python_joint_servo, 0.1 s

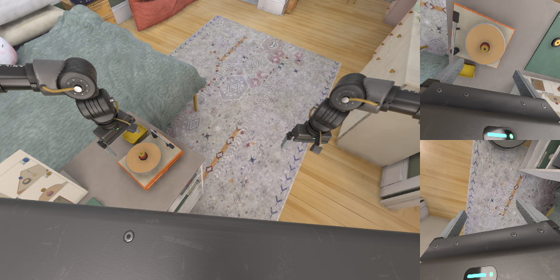R joints 78 44 -102 100 -70 -11 144, 478 -298 229, 0 0 -100, 0 100 0, 110. L joints 88 51 -112 115 -70 -12 -146, 427 372 254, 1 0 -100, -88 47 -1, 110. Torso joints 945. Base. Camera 111 38 847, 51 2 -86, 8 -100 2
right.servo_j([1.359, 0.771, -1.782, 1.744, -1.225, -0.200, 2.522])
right.gripper.move(0.110)
left.servo_j([1.536, 0.893, -1.957, 2.005, -1.218, -0.202, -2.545])
left.gripper.move(0.110)
torso.move(0.945)
base.move(0.000, 0.000, 0.000)

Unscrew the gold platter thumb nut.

right.servo_j([1.359, 0.783, -1.781, 1.760, -1.223, -0.206, 2.525])
left.servo_j([1.540, 0.896, -1.957, 2.032, -1.224, -0.212, -2.521])
base.move(0.004, 0.000, -0.027)
